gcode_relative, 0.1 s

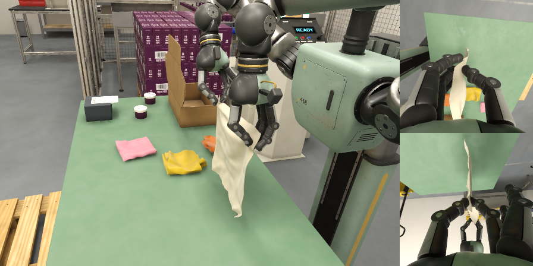R 446 -24 281, 1 53 -85, -100 2 0, 0, tips 0 -3 144, 23 78 145, 0 9 149, -23 78 145. L 447 198 277, -1 15 -99, 100 -1 -1, 0, tips 0 -1 142, 23 -15 146, 0 -12 150, -23 -14 146. Base. Camera 708 689 587, -26 -84 -48, -96 27 4

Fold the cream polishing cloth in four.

T1 G91 G1 X4.7 Y0.4 Z-5.0
T2 G91 G1 X5.4 Y0.4 Z-6.4
